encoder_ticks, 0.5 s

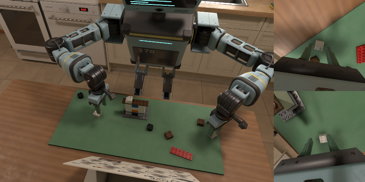R joints 115 47 -83 109 87 -94 -16, 492 -218 70, -1 0 -100, 98 -21 -1, 47. L joints 119 58 -91 102 -92 88 -93, 517 327 51, -1 0 -100, 68 -73 0, 46. Torso joints 351. Base. Camera 1080 52 843, -68 -11 -72, -17 99 1
3357,2581,1101,3288,3041,982,1866,47,3396,2706,1017,3203,1005,3048,986,46,351,0,0,2048

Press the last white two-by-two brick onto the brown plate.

3334,2613,1097,3271,3020,1003,1840,47,3397,2706,1017,3204,1006,3048,986,46,351,0,0,2048
